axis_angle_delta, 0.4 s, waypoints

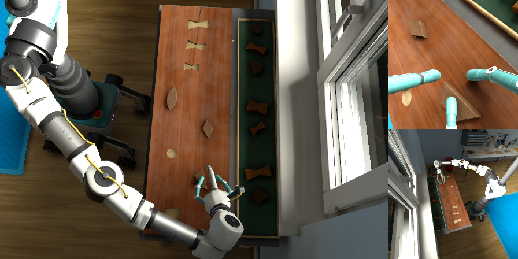R 657 -304 53, -27 63 -73, 28 -67 -69, 40, tips 0 -27 200, 23 14 200, -23 10 199. Base. Camera 660 -573 1377, -6 30 -95, 98 22 0

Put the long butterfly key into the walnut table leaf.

position: 2.4 0.8 2.5; rotation: 0.20 -0.98 0.00 16.5; gripper: 2.8; thumb: 0.0 0.5 -0.1; index: -0.6 -0.4 -0.2; middle: 0.7 -0.1 -0.1
base: 0.0 0.0 0.0
